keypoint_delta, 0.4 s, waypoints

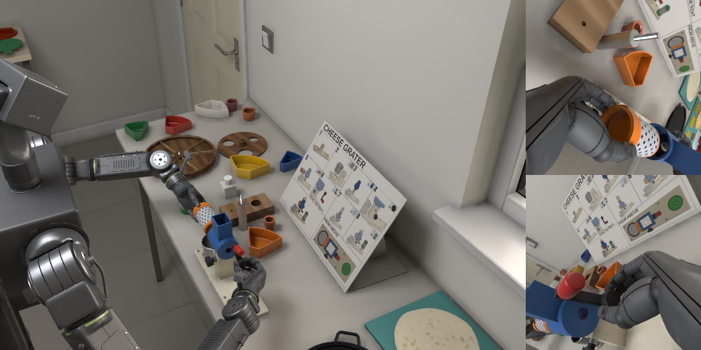R -74 1020 1023, -51 9 86, 85 25 47, 17, tips 12 25 104, 18 54 105, 4 55 105, -10 50 103, -23 51 92. L -190 1020 1239, 44 0 -90, -45 -86 -22, 48, tips 14 -8 105, 17 -68 105, 3 -69 105, -11 -63 102, -23 -64 92. Base. Camera 1151, -1 59 81, 100 2 0

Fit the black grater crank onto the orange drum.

R472511512529480519502476502t501514496i499491497m500495498r500500500l500501500 L500500500507512503494487497t500469494i499517497m501512497r500502500l500500500 B500500500
